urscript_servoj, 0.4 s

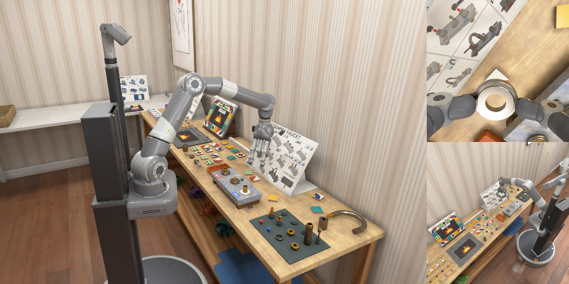R joints -43 36 -32 83 -3 79 114, 630 229 166, 0 0 -100, -62 -79 0, 41, tips 0 -36 159, 30 94 176, 0 29 160, -30 94 176. Torso joints 622. Base. Camera 158 -1099 822, 14 91 -39, 99 -16 -1
servoj([-0.7517, 0.6249, -0.5499, 1.4410, -0.0549, 1.3811, 1.9968])
rq_move(186)
set_thumb([0.000, -0.036, 0.159])
set_index([0.030, 0.094, 0.176])
set_middle([0.000, 0.029, 0.160])
set_ring([-0.030, 0.094, 0.176])
set_torso([0.622])
set_base([0.000, 0.000, 0.0000])

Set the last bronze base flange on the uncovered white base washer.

servoj([-0.7567, 0.5690, -0.5601, 1.5187, -0.0596, 1.3500, 1.9830])
rq_move(211)
set_thumb([0.000, -0.025, 0.155])
set_middle([0.000, 0.012, 0.152])
set_base([0.000, 0.000, -0.0007])
